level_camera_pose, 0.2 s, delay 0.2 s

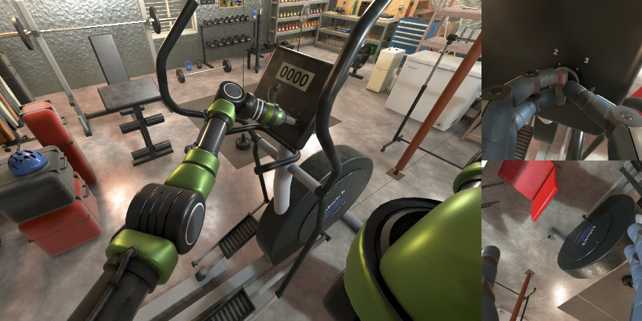R 729 219 396, 5 100 4, -99 4 16, 126, tips 0 -75 146, 12 74 147, -12 74 147. L 150 373 638, 59 49 64, 74 -1 -67, 3, tips 0 9 144, 12 -12 146, -12 -11 146. Camera 1799, 0 66 75, 100 0 0
R682555349505600504401504516126t500500500i500500500m500500500 L537593409559549564574499433003t500500500i500500500m500500500

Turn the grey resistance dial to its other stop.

L537594410563540567545552427000t500473484i500525487m500523489
